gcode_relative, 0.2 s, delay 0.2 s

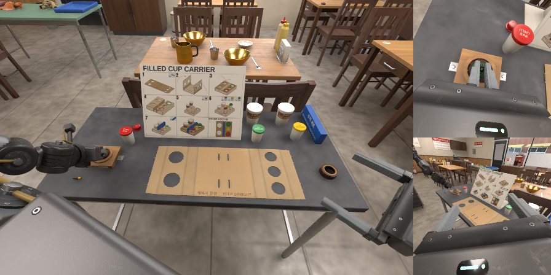R 414 -111 287, 35 93 -7, 91 -32 28, 110. L 356 614 46, 65 30 -70, 42 -91 0, 11. Base. Head 27 46. Camera 121 35 605, 62 32 -72, 45 -89 0

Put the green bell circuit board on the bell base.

T2 G91 G1 X0.0 Y0.1 Z5.1 A0.0 B0.0 C0.0 S8.3
